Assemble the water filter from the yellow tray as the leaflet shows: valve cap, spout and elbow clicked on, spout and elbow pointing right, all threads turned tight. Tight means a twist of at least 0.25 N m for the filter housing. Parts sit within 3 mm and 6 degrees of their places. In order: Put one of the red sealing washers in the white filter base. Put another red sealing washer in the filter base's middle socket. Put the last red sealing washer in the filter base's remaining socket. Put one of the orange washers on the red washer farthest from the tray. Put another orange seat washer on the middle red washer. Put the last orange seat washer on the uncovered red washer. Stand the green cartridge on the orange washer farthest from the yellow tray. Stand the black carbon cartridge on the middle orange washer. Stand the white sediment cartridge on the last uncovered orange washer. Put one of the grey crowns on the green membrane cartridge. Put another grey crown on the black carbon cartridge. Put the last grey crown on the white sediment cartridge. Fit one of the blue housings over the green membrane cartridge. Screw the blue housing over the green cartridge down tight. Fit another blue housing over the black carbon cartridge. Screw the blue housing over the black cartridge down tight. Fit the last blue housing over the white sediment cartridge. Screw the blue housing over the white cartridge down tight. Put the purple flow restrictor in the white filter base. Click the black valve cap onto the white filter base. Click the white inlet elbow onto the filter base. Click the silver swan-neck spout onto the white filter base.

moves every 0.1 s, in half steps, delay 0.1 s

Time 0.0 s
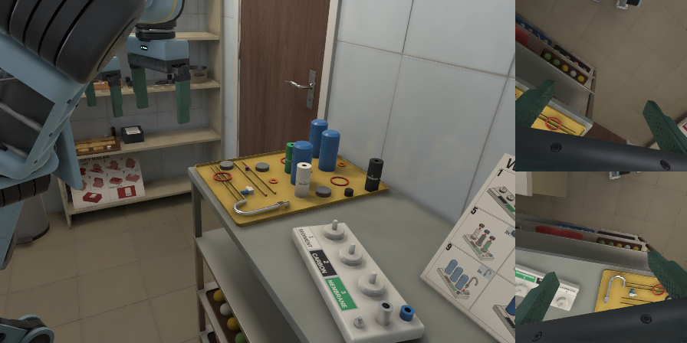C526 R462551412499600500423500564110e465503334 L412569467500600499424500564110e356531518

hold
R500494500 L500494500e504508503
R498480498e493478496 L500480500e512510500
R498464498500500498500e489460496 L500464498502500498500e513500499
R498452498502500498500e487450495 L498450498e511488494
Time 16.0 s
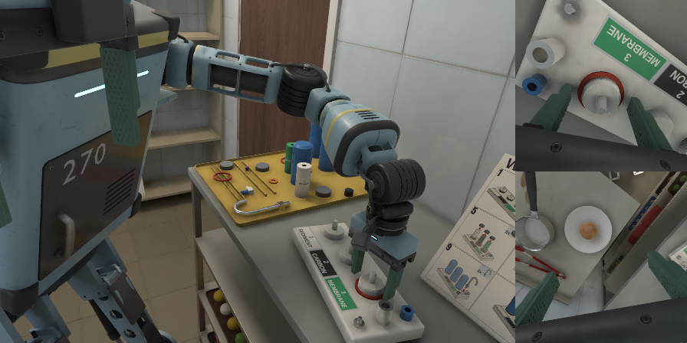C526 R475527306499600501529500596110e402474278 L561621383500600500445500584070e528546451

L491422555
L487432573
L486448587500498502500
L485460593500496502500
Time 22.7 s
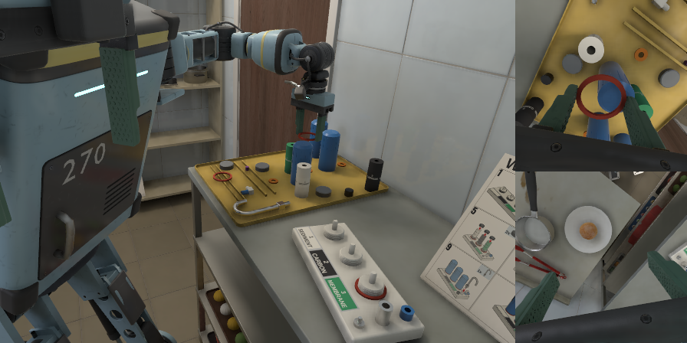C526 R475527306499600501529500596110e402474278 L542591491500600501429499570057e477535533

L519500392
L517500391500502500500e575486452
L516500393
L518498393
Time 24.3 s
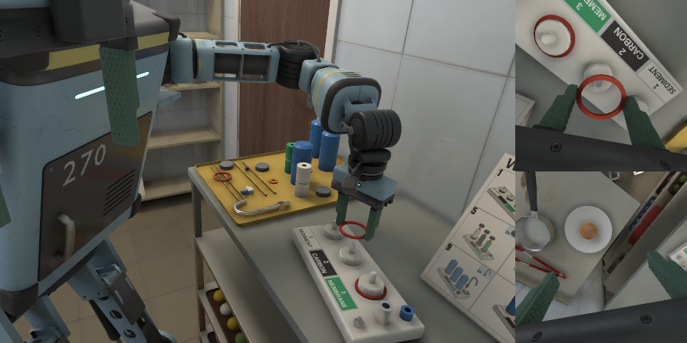C526 R475527306499600501529500596110e402474278 L556610405499600500431499572057e527539474

L500530502
hold
L500500502
hold
hold
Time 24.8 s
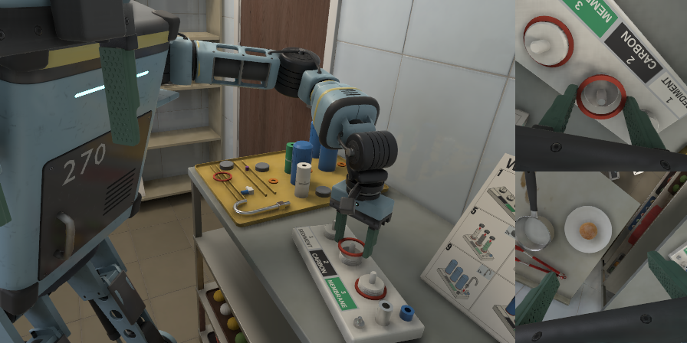C526 R475527306499600501529500596110e402474278 L556618404500600500431500572057e527542473

hold
L502510500
L502518502
L500520502
L502514500
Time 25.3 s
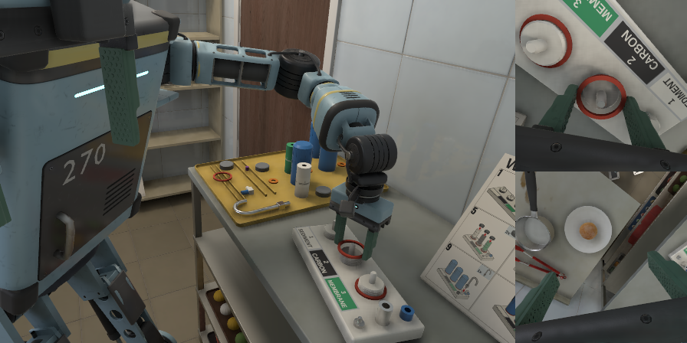C526 R475528306499600501529500596110e402474278 L556620404499600500431499572057e527543473

L500512498
L500514500500502498500
L500518500
L500518500500500500500
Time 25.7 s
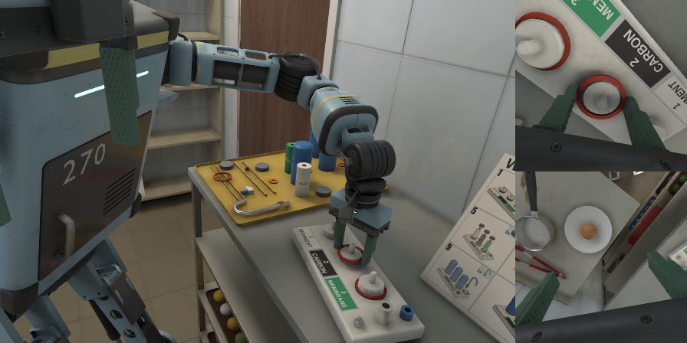C526 R475527306499600501529500596110e402474278 L556623405500600500431500573057e527545472

L500512500
hold
hold
L500504500500500500511
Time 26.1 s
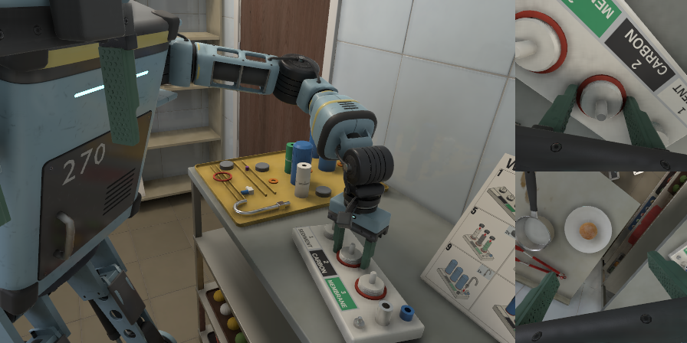C526 R475527306499600501529500596110e402474278 L556625405500600500431500573057e527546472

hold
hold
hold
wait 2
L498480502
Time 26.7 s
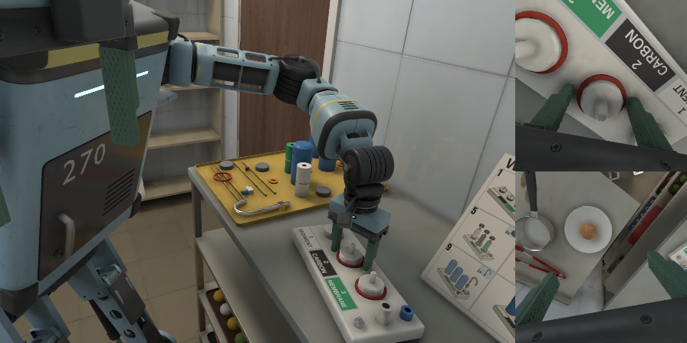C526 R475528306499600501529500596110e402474278 L556625404500600500431500573068e527546472

L494456509500500500505
L488438530498496500500
L474440556498492502500
L463456578497488504500
